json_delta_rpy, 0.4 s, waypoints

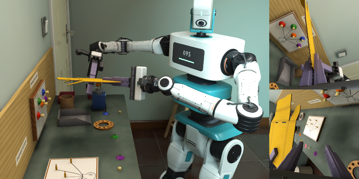R 545 -174 213, 49 72 -50, -7 -53 -84, 61. L 533 -46 277, 54 -84 -7, -17 -18 97, 1. Base. Camera 1098 1022 657, -52 -79 -33, -84 54 2

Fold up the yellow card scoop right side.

{"right": {"position": {"x": 1.2, "y": 11.1, "z": 35.0}, "rotation": {"roll": -0.2, "pitch": 0.1, "yaw": 0.1}}, "left": {"position": {"x": 0.6, "y": -2.8, "z": 0.0}, "rotation": {"roll": 3.1, "pitch": -0.6, "yaw": 0.4}, "grip": 0.00}, "base": {"forward": -0.4, "left": -0.1, "turn_left": 0.0}}
